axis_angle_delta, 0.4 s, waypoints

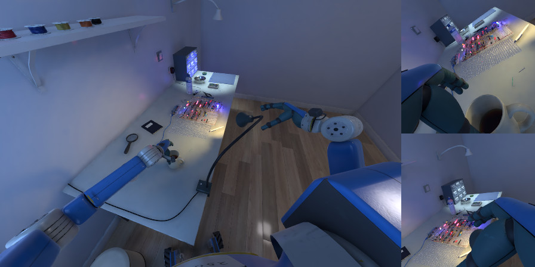R 479 -380 408, 47 69 -54, 86 -49 12, 96, tips 15 -12 123, 21 106 124, 4 106 125. L 617 25 125, 15 -17 -97, -96 22 -19, 96, tips 15 9 124, 21 -103 125, 4 -104 126. Base. Camera 131 -22 742, 68 -18 -71, -26 -97 0

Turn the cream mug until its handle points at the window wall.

right position: 0.0 0.0 0.0
left position: -0.5 -1.8 0.3; rotation: 0.97 -0.25 0.02 19.3; thumb: 0.1 0.1 0.0; index: 0.0 0.0 0.1; middle: 0.0 0.0 0.0
base: 0.0 0.0 0.0
